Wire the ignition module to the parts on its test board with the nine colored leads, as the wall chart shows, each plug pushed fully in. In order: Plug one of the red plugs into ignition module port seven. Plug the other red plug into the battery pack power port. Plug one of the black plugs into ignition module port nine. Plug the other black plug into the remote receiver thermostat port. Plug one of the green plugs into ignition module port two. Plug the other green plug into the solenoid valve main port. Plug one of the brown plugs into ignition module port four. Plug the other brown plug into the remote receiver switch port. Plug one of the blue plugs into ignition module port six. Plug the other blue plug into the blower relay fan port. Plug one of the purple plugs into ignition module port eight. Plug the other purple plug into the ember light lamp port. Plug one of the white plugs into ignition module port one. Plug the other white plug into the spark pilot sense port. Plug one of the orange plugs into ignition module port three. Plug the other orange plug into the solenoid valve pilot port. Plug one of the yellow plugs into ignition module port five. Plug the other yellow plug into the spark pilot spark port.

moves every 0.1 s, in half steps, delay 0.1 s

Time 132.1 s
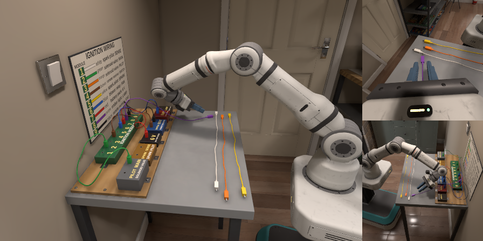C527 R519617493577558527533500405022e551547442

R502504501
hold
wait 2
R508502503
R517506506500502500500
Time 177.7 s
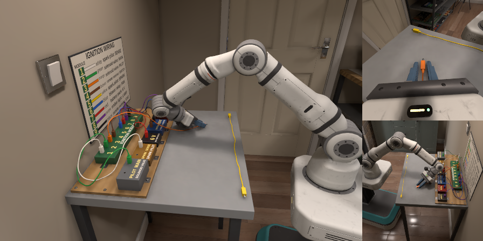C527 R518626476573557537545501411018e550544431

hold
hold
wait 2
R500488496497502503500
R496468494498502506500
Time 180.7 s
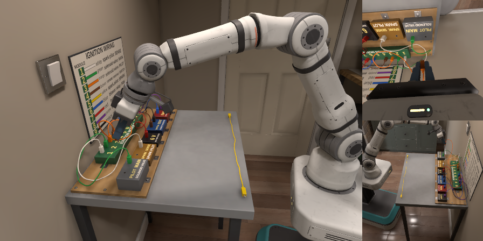C527 R450587385449586508488502401011e570523398

R515580495500502506500
R513564499
R508542501
R506524500
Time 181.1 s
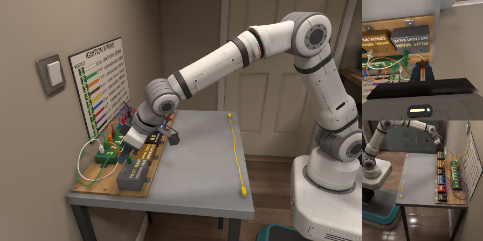C527 R452603382444582508486500401011e570523397

R504512500
hold
hold
hold
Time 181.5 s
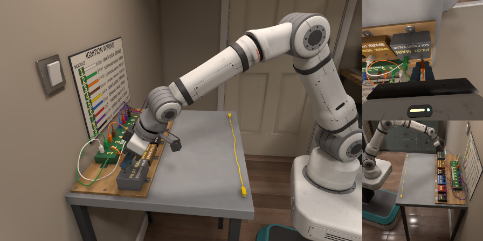C527 R453607382444582508486500401011e570524396

hold
R500506500
R500512500
R500512500
R500508500
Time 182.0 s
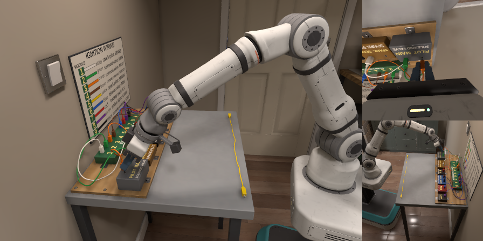C527 R453609382444582508486500401011e569524396

R500508500
R500512500
R499518502500500496500
R499526502
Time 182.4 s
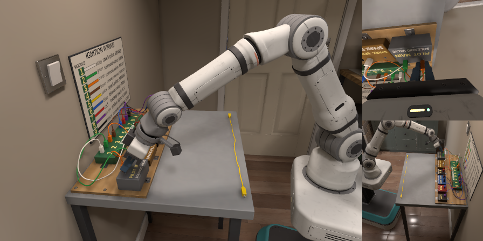C527 R453610382444582508486500401011e569525396

R497534501500500494500
R497538501501500492500
R497546501
R497554501502500490500
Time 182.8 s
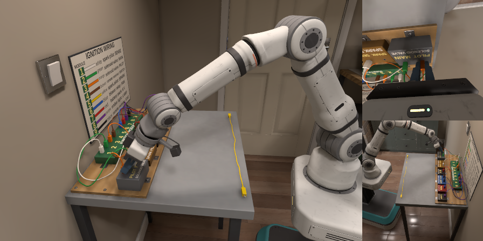C527 R453612382444583507486499401011e567526396

R497556501
R497552501
R497528501500500494500
R500504500501500498500
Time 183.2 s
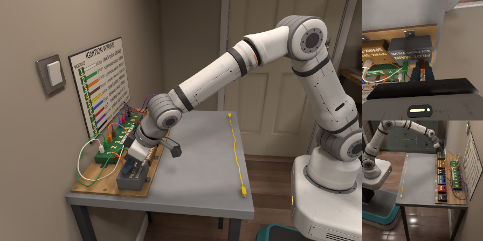C527 R453612382444582507486500401011e567526396

R500498500500500500500
hold
hold
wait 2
R499496502
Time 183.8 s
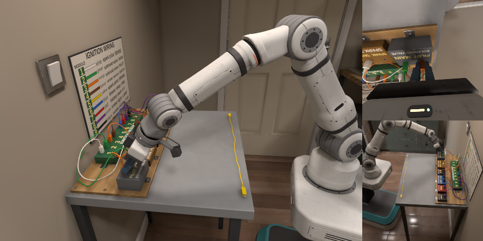C527 R453612382444582507486500401011e568525396

hold
hold
R499496502502500501511
hold
hold
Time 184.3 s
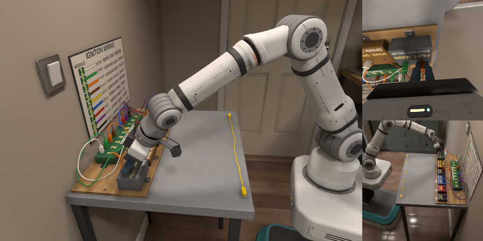C527 R453612382444583508486500401011e568525396

hold
hold
hold
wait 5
R500502500
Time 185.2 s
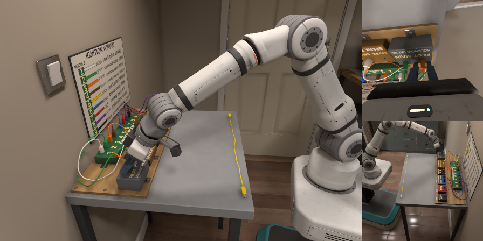C527 R453611382444582508486500401022e568525396

hold
hold
hold
R511484498498502499500
R523468496496504499500
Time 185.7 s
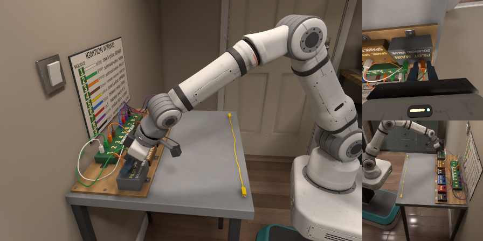C527 R453611382444582508486500401022e568525396

R541446494488508491500
R554432492480516484500
R568428495470526476500
R579436495462534469500
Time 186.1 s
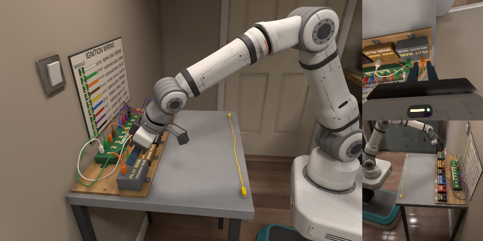C527 R461601381449586505479493402022e576520398

R586452498459536468500
R592466500459536468500
R599482504457538465500
R600496507457538465500
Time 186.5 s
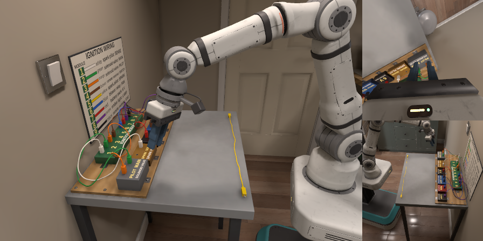C527 R479590381469594489451474417022e587514402

R598506511457536465500
R596514510457536465500
R596522512457538465500
R594528511457538465500
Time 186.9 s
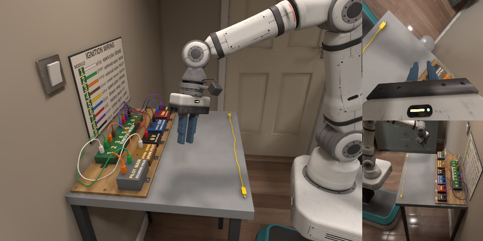C527 R501591382486593465424467444022e597511407

R591532512457538465500
R587538513459536466500
R585544512459536468500
R582548509459536468500
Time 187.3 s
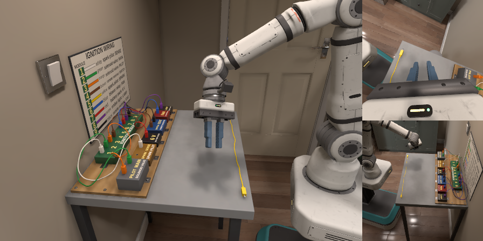C527 R521598385495579439405477478022e606509411

R575552504464532472500
R563556498470526476500
R545556487481516482500
R526550482491508490500
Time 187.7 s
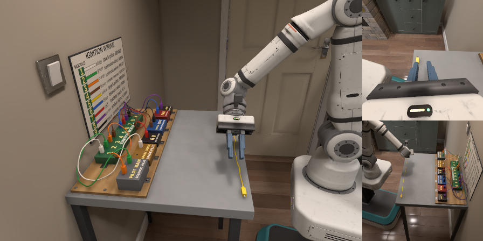C527 R537609386492561421400496507022e606509414

R513536483
R504522489
R501510492500500500500
R500504496
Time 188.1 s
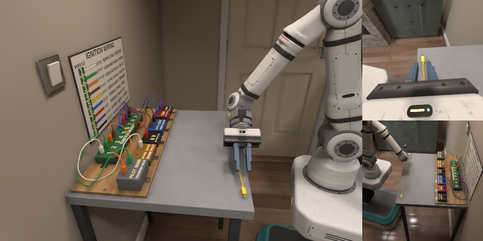C527 R541617382491558419401500511022e600510415

hold
hold
hold
R500502494
R497506484500498500500
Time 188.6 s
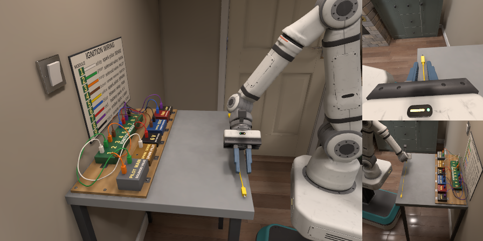C527 R541618382491558419401500511022e600510415

R496512471
R496518464
R498522465
R498524471
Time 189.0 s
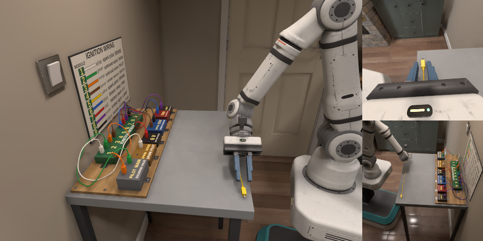C527 R540621375492558419400500510022e597511414

R498524482499498502500
R498522493
R499516497500500500500
R501510498
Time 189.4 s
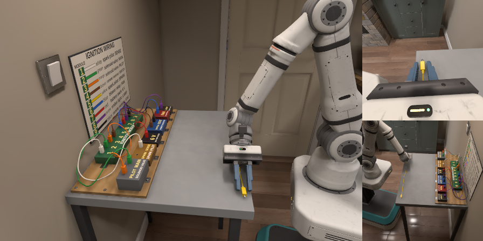C527 R540626372493557418400500509022e591513413

hold
hold
R500504500500500500479
hold
hold
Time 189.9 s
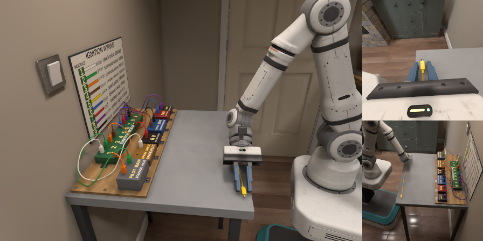C527 R540627372493557418400500509022e590513414

hold
R496504500
hold
hold
hold
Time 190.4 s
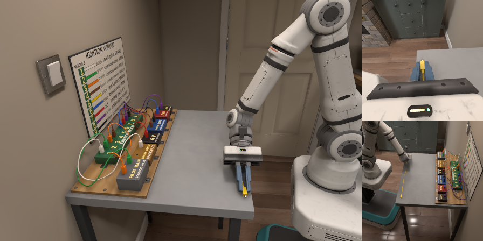C527 R540627372493557418400500509011e590513414

R497488501504500501500
R498466506507498505500
R500434513512490509500
R496410518517484513500
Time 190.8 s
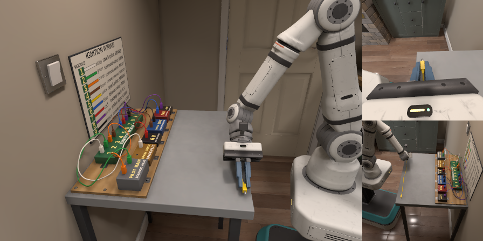C527 R540622373493559420400498507011e595512413

R484402526523480519500
R472406536526476522500
R450420548528474521500
R430440557528474521500
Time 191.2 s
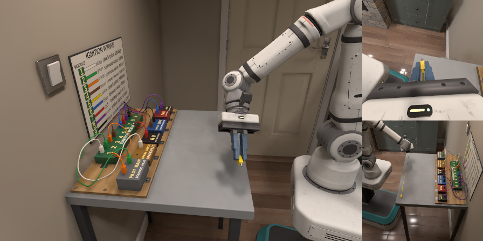C527 R535601380495572431402483489011e613508410

R416460565530474524500
R409476569530474524500
R403484567530474524500
R400488570531474524500
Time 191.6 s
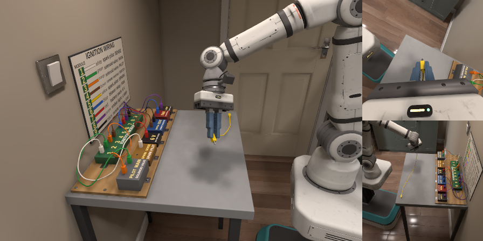C527 R516593394494585447410472465011e606509411

R400490570531474526500
R400490570529474526500
R399490571531474526500
R399490571531474526500
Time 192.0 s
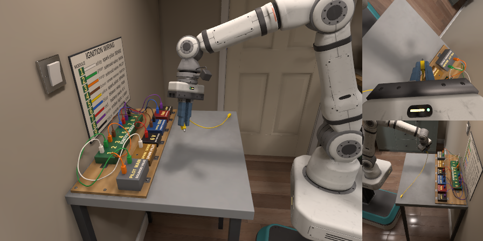C527 R494590409487593466426468441011e592512414

R400490570531474524500
R399490571531472524500
R397490571531472526500
R397490571531472526500
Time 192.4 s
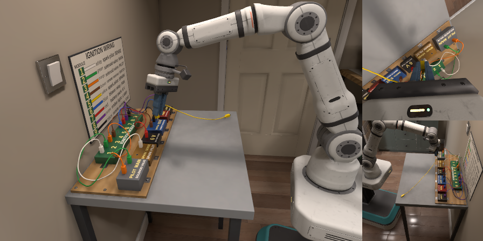C527 R472587425475595484446472421011e579518417

R399492571531474526500
R399496571531474526500
R405508567531472526500
R412526559529474526500
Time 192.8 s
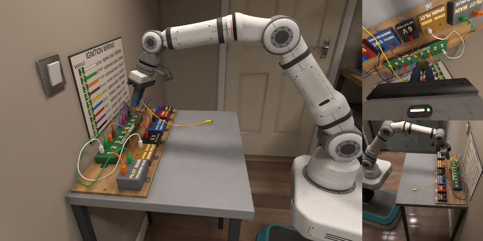C527 R450585441459591499468484407011e566526421

R433556543526478522500
R455578528521480518500
R473584516515488512500
R483578506508494507500
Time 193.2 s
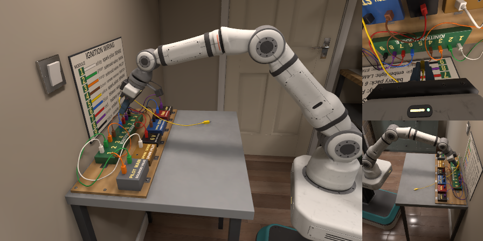C527 R437598449445583507485498401011e559533424

R478560501
R474540501
R478526502
R484514503
